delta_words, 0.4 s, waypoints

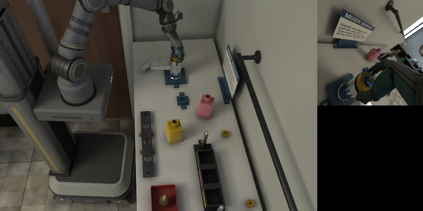R 80 865 930, 0 100 0, 44 0 -90, 58, tips 13 4 105, 17 75 106, 3 75 106. Base. Camera 1007, 0 80 60, 100 0 0

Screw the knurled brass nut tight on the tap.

R left 1 down 1 away 1 ccw 54 close 1t500501500i500499500m500500500 B500500500
